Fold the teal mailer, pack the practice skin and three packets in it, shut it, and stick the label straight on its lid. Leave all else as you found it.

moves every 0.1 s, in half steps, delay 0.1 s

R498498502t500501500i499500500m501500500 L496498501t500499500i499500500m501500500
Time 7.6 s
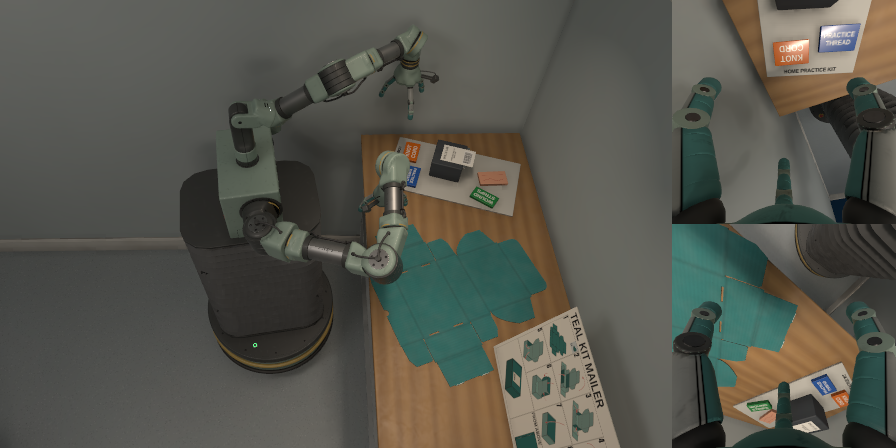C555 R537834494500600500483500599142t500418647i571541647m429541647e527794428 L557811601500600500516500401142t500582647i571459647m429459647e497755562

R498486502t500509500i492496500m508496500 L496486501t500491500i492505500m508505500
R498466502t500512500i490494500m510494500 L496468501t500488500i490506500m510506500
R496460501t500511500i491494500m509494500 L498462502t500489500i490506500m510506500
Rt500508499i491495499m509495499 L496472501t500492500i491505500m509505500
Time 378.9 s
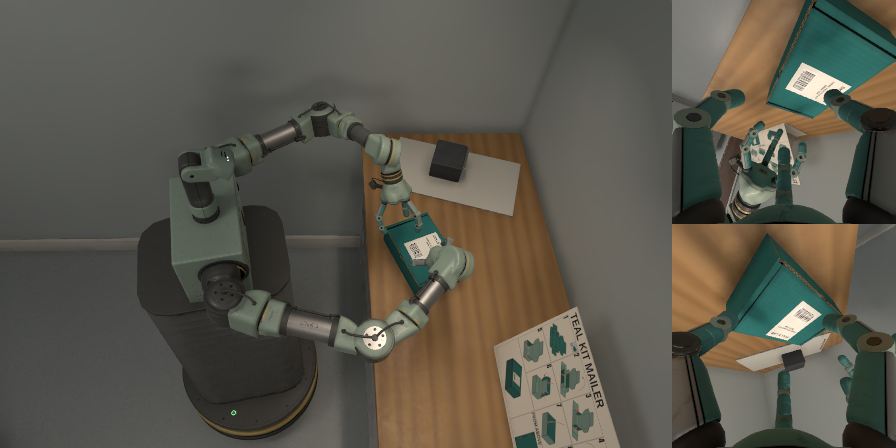C555 R570828449498585553447454571102t500438646i550529647m450529647e518791373 L546820480525588460529533590101t500559647i550471647m450471647e485786552

R487428439 L436446583e442468570
R488438449 L446456570
R489462468 L465472545
hold
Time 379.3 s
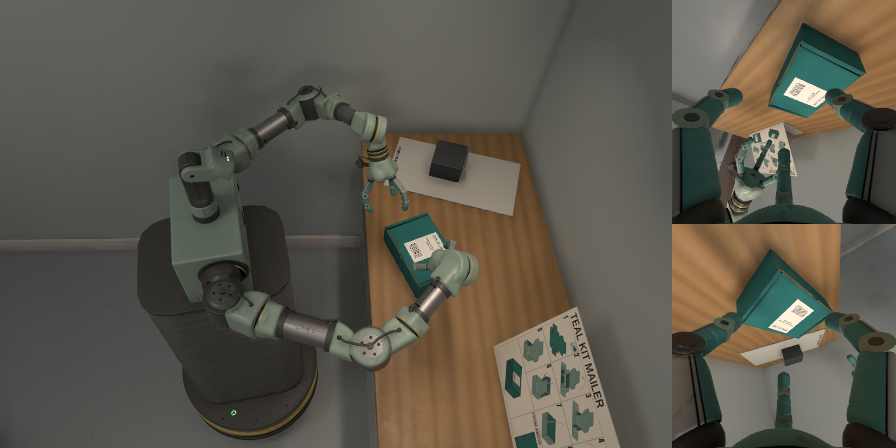C555 R568817440498585553447454571102t500440646i551530647m449529647e516784366 L536812493525588460529533590103t500559647i552470647m448470647e476780564

hold
hold
L498498500
hold
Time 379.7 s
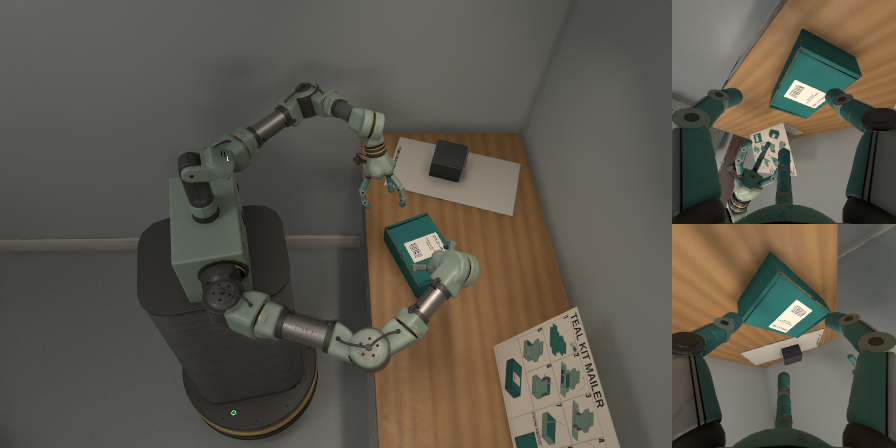C555 R568816439497585553447454571102t500440646i551530647m449529647e515783365 L536811494524588460529533590103t500559647i552470647m448470647e474779566

hold
hold
hold
hold
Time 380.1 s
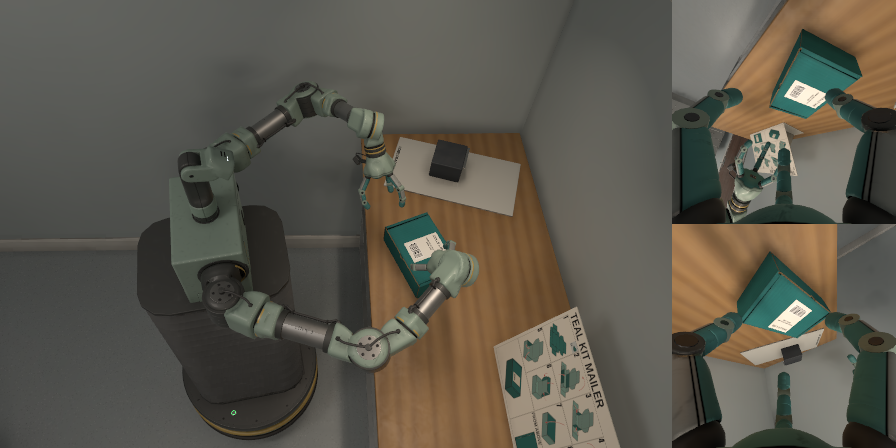C555 R568816439498585553446454571102t500440646i551530647m449529647e515783364 L535811494524588460529533590103t500559647i552470647m448470647e474779566

hold
hold
hold
hold
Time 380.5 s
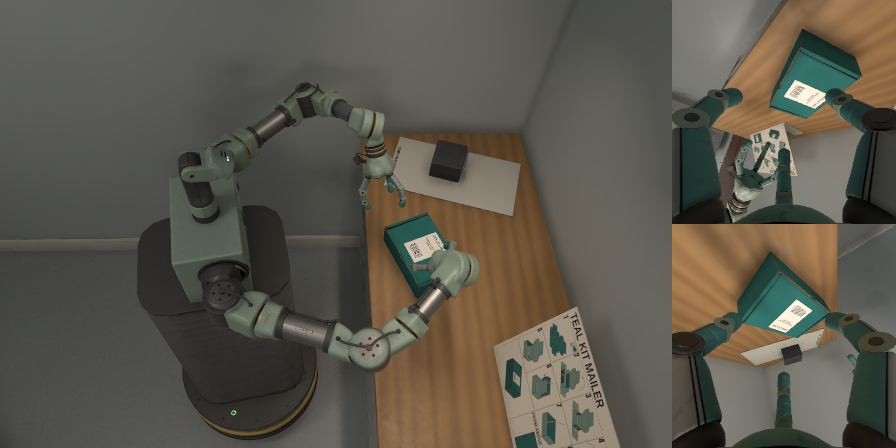C555 R568816439497585553447454571102t500440646i551530647m449529647e515783365 L535811494524588460529533590103t500559647i552470647m448470647e474779566

hold
hold
hold
hold
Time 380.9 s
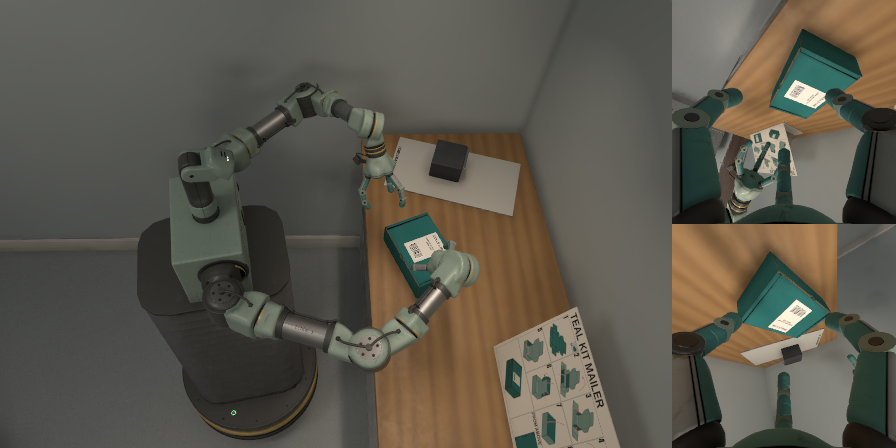C555 R568816439497585553447454571102t500440646i551530647m449529647e515783365 L535811494524588460529533590103t500559647i552470647m448470647e474779566

done
